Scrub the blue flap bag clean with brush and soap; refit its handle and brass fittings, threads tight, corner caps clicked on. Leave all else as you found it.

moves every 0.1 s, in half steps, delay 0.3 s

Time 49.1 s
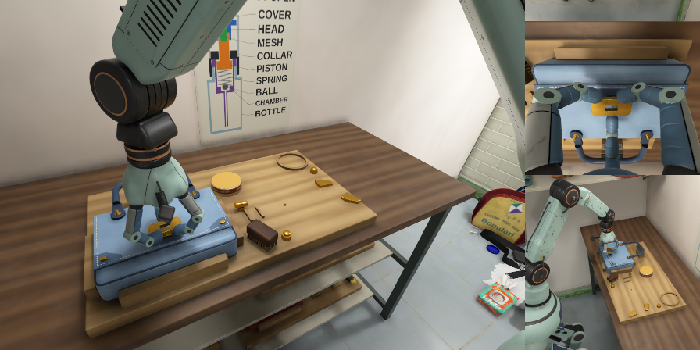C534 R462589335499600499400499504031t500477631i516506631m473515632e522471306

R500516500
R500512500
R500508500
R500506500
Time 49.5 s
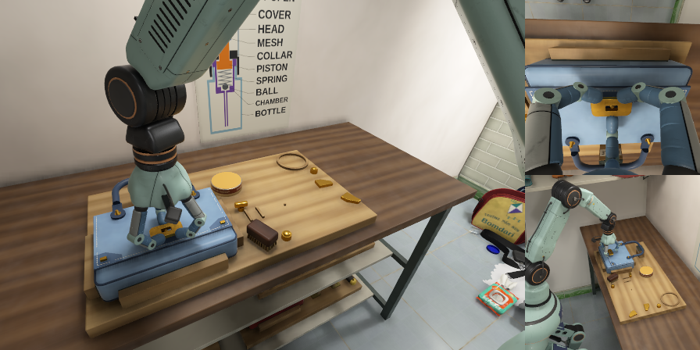C534 R462592335496600496400496502031t500477631i516506631m473515632e522472307

hold
hold
hold
Rt500501500i497501499m504498499
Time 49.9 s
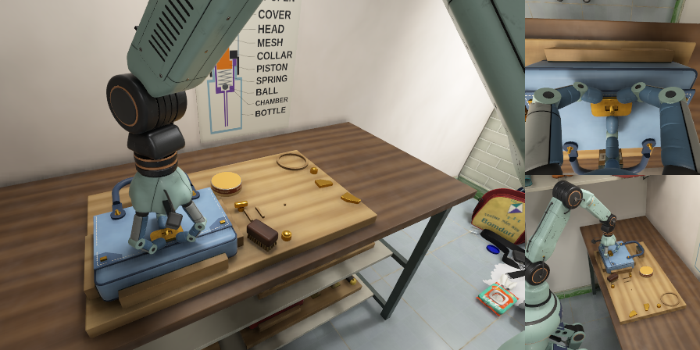C534 R462594335496600496400496502031t500477631i516506631m473515632e521473308

Rt500500499i499500500m501500500
Rt500498500i502501500m498501501
Rt500495501i504502500m496502504
Rt500492502i512508500m494503507
Rt500493501i510508501m494504508
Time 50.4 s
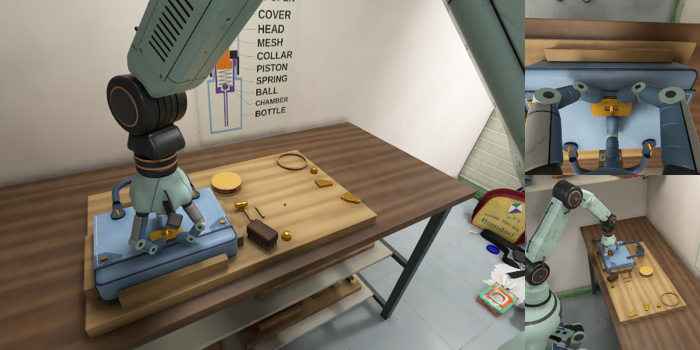C534 R462594335496600496400496502031t500477631i516506632m473515633e521473308

Ri507507501m493505507
Rm492505506
Ri501502500m492505505
Rm491506505
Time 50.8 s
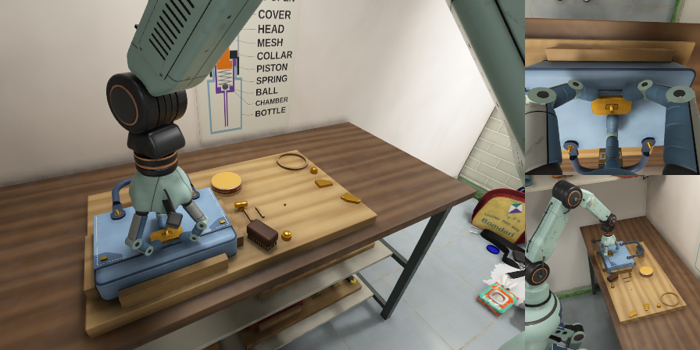C534 R462593335496600496400496502044t500470632i525511632m471516636e521473308

Ri500501500m490506504
hold
Rm489507504
R498504501t500496505i504503505m483510509
R498498501t500496504m482511509
R501488502500500497500m481512508
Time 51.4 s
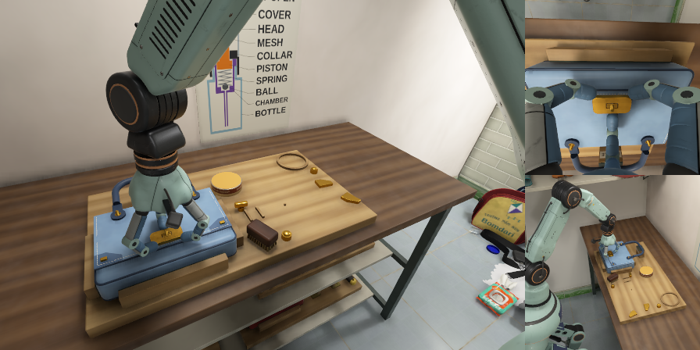C534 R462593335496600497400496502049t500468632i527515632m470517639e522473307

R504480502502500496500m483511505
R504476502503500495500
R504476502503500495500m506496496
R503484500503500495500t500499501m514491492
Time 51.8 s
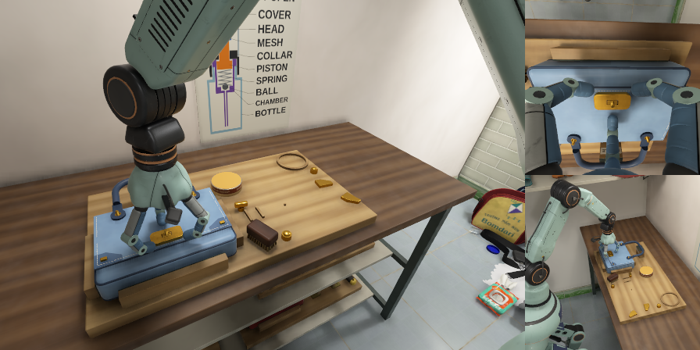C534 R462591335497600498400497502065t500465636i531518637m457526648e522472307

Rm514491491
Rm510494492
hold
hold
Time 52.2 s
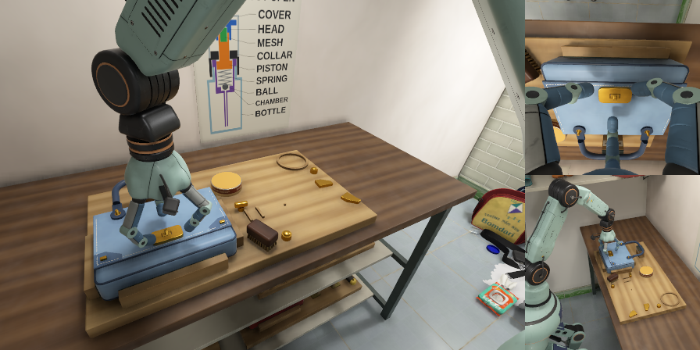C534 R463586335500600500400500502062t500464637i531518637m461523643e524470305

Rt500498502i502501502m499500501
Rt500489506i510506507m490506507
Rt500471511i525514511m475514511
Rt500461508i532518508m468519508
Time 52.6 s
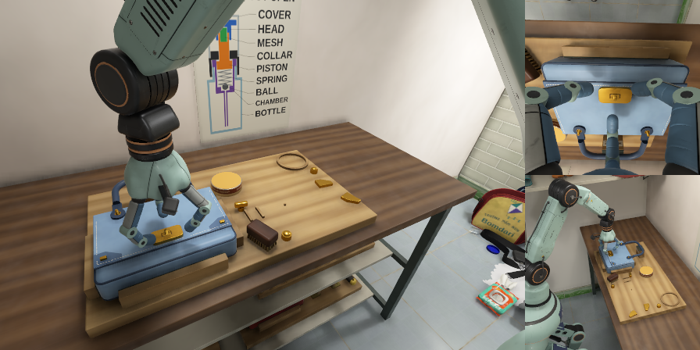C534 R463586335500600500400500502057t500464637i531518637m468518637e524470305

Ri529516502m472516502
Ri518510498m482510498
Rt500492498
Rt500495498
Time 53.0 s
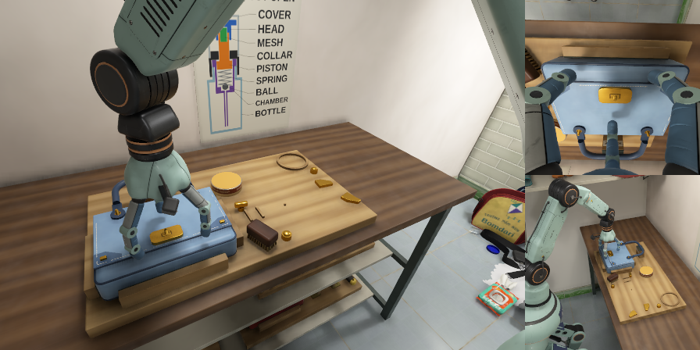C534 R463586335500600500400500502121t500430649i558534649m441534648e524470305

Rt500496499i501501500m499501500
Rt500499499
hold
R503500500t500513500i489494500m511494500
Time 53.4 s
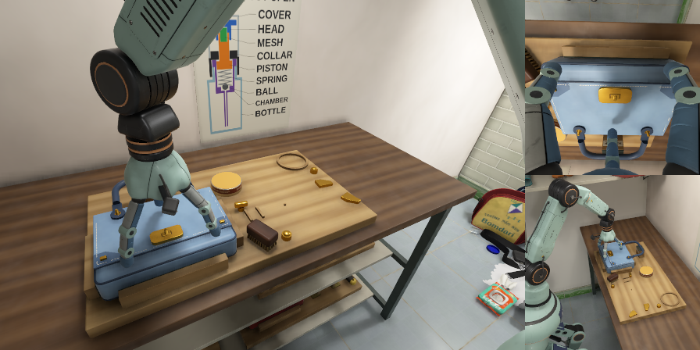C534 R463586335500600500400500502142t500418647i571541646m429541646e524470305

R507500502t500513500
R515500506500498500500t500512500i490494500m510494500
R522500508500496500500t500507500i491495500m509495500
R529500510500494500500t500506500i490494500m510494500
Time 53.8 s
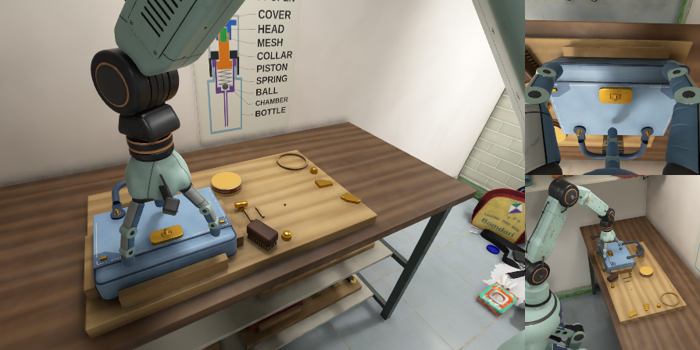C534 R463586335500600500400500502135t500424647i565538647m435538647e524470305

R532502510500494500500t500505500i490494500m510494500
R533502512500494500500t500505500i491494500m510494500
R532500510500494500500t500507500i490494500m510494500
R532500510500494500500t500508500i490494500m510494500
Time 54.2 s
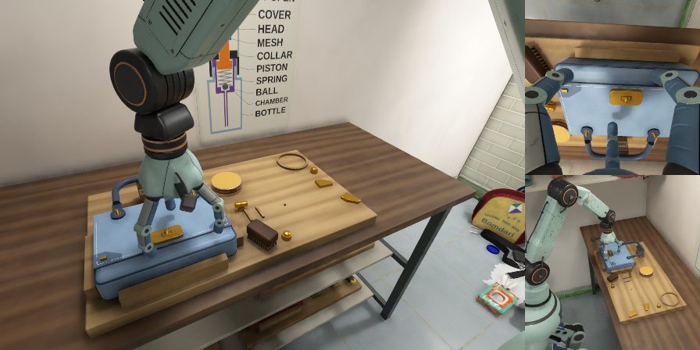C534 R469587337500600500400500499109t500435647i553531647m447531647e526469305

R533502509500494500500t500509500i490494500m510494500
R532500510500494500500t500509500i490494500m510494500
R532500510499494498500t500508500i489494500m510494500
R533500512500494500500t500508500i489494500m511494500
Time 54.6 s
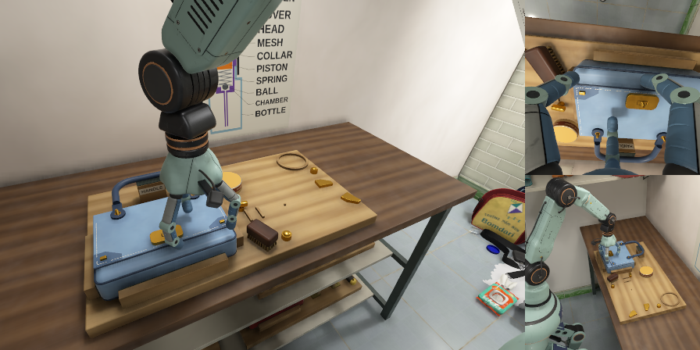C534 R476587339500600500400500494087t500443647i542524647m458524647e530467305

R533502512500496500500t500512500i489494500m511494500
R532500510500496500500t500512500i493496500m509495500
R532502510502494499500t500512500i495497500m505497500
R532502510502494499500t500512500i496498500m503498500
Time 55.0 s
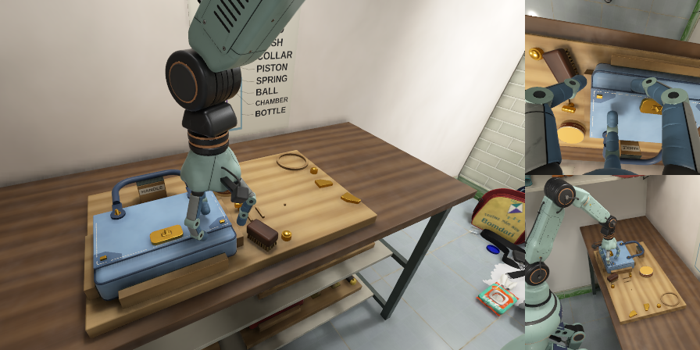C534 R483587342499600500401499490062t500454647i530517647m470517647e534465305

R533500512500494500500t500501500i497498499m503498499
R533500512500494500500t500506498i490494496m510494496
R533500512500494500500t500502499i497498499m503498499
R532502510499494498500t500510498i492495497m508495497
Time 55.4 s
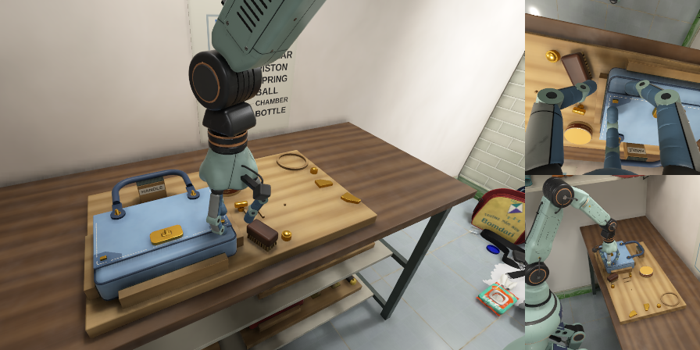C534 R490587344500600500401500486041t500469647i524514647m477514647e537464305

R532502510499494498500t500502501i504503502m495503502
R532502510500494500500t500498501i503502501m497502501
R533502509502496499500t500499501i506503502m494504502
R532506510502496499500i503502501m497502501
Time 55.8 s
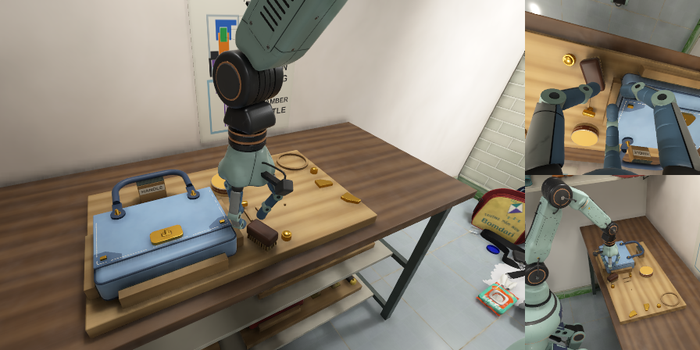C534 R497587346500600500402500481027t500474645i517510644m483509644e540463305

R530508511500494500500
R532510510500494500500
R532510510500494500500
R532508510500494500500
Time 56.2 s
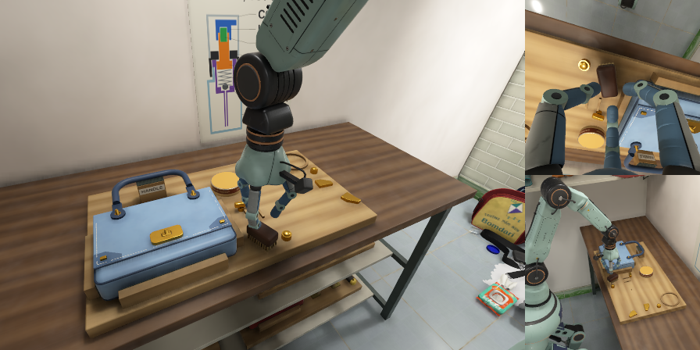C534 R504588348500600500403500477035t500473646i522513646m478513646e543462305

R532510510500494500500
R532510510500496500500
R529508510500496500500
R522506508502496499500
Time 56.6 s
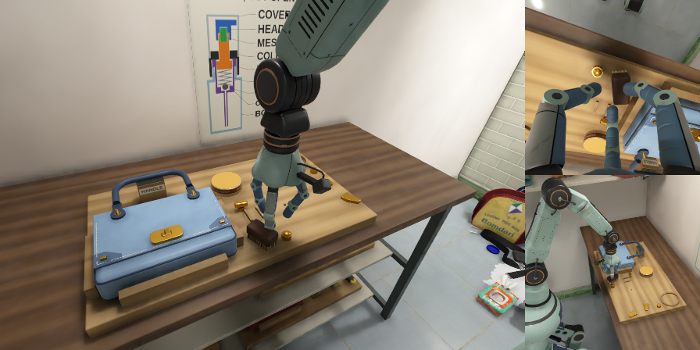C534 R511590351500600500404499473036t500474646i522513647m478513646e545462306

R517506504502496499500
R510504502
R504500502
hold
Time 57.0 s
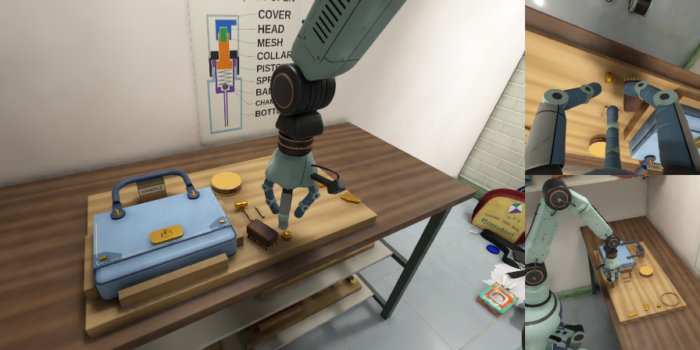C534 R516592353500600500405500470036t500474646i522513647m478513646e546462307

R500500500
hold
R500506500
R502516499
R502530499
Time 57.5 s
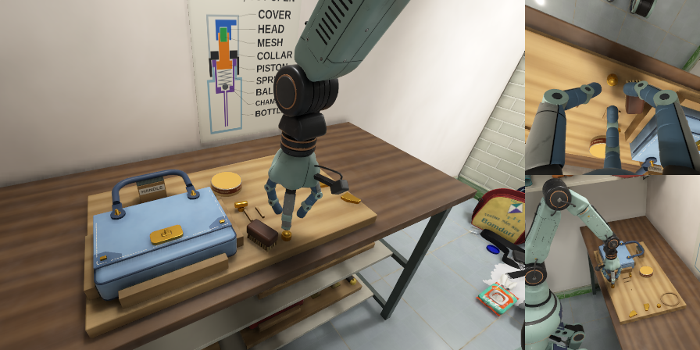C534 R517592353500600500405500469036t500474646i522513647m478513646e546462308

R502546499
R502546499
R502538499
R502526499
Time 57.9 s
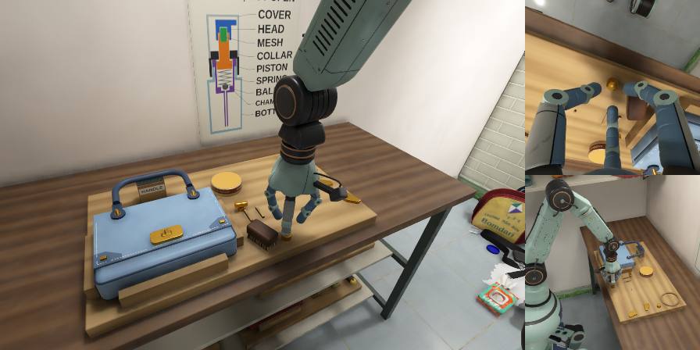C534 R518597353500600500405500469036t500474646i522513647m478513646e545463310

R500516500
R500508500
hold
hold
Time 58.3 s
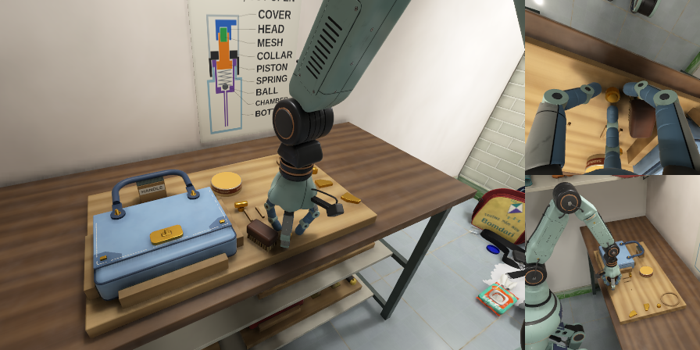C534 R518605352500600500405500469036t500474646i522513647m478513646e542467315

hold
R500502500
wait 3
R500504500
hold
hold
R500502500
R500500500t500504500i496498500m503498500
Rm504498500
Rt500504500
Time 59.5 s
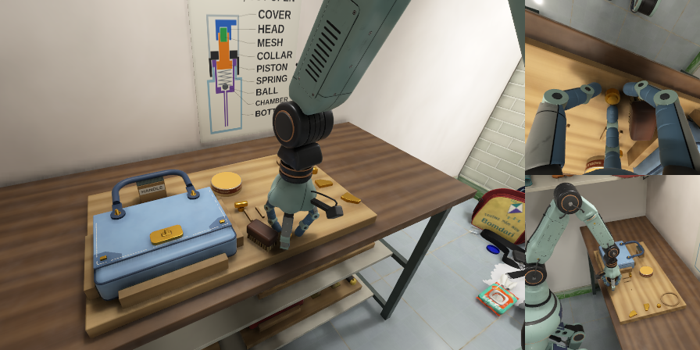C534 R518605353500600500405500469036t500474646i522513646m478513646e541468316

Rt500504500i496498500m504498500
Rt500504500i496498500m504498500
Rt500504500i496498500m504498500
Rt500504500i496497500m504498500
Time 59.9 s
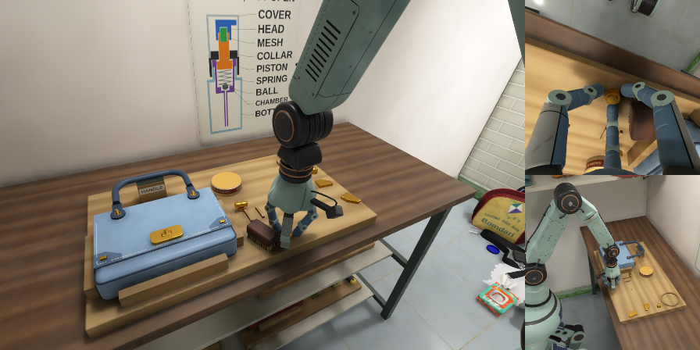C534 R518605353500600500405500469028t500478646i519511646m481511646e541468316

Rt500504500i496497500m504498500
Rt500504500i498499500m504497500
Rt500501499i497498498m503498498
Rt500503498i494497497m506496497
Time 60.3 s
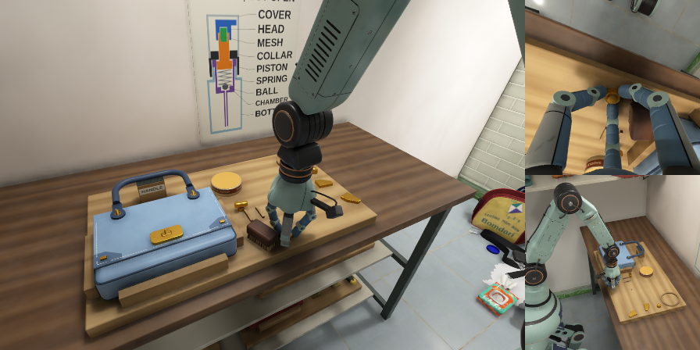C534 R518605353500600500405500469019t500483646i515509647m485509647e541468316

hold
Rm505497497
Ri495497498
hold
R500498500
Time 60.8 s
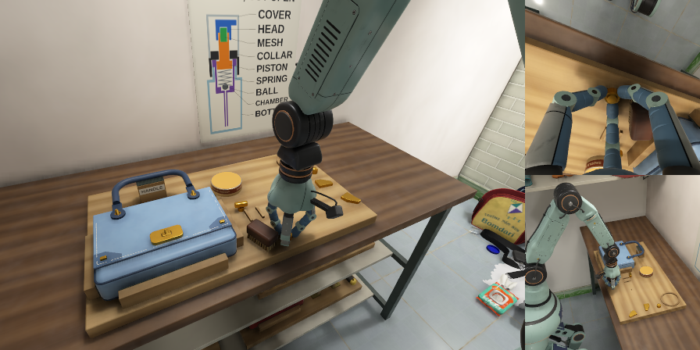C534 R518605353500600500405500469017t500483646i514508646m485508646e541468316

R500488500
R500474500500496500500
R498448501500490500500
R494426502500480500500
